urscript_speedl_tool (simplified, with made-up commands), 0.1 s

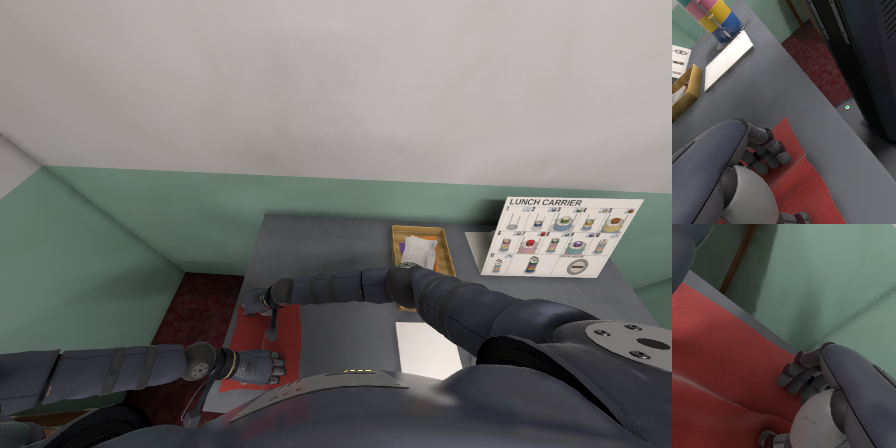R -242 770 190, -3 100 0, -100 -3 7, 50, tips 15 14 124, 21 79 126, 4 79 125, -12 80 122, -27 82 109. L -200 771 21, 2 100 0, -100 2 7, 54, tips 15 -9 124, 20 -76 125, 4 -81 124, -13 -80 122, -27 -82 109. Base. Head -9 54. Camera 786, 0 81 58, 100 0 0

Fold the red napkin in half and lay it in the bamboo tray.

right: speedl(in_tool([0.000, 0.000, 0.000, 0.00, 0.00, 0.00]), a=5)
right: rq_move(121)
right: set_thumb([0.000, 0.000, 0.000])
right: set_index([0.000, 0.000, 0.000])
right: set_middle([0.000, 0.000, 0.000])
right: set_ring([0.000, 0.000, 0.000])
right: set_little([0.000, 0.000, 0.000])
left: speedl(in_tool([0.003, -0.006, 0.001, 0.00, 0.00, 0.00]), a=5)
left: rq_move(156)
left: set_thumb([0.007, -0.016, -0.010])
left: set_index([0.000, 0.000, 0.000])
left: set_middle([0.000, 0.002, -0.010])
left: set_ring([0.000, 0.000, 0.000])
left: set_little([0.000, 0.014, 0.000])
set_base([0.000, 0.000, 0.00])
set_head([0.00, 0.00])
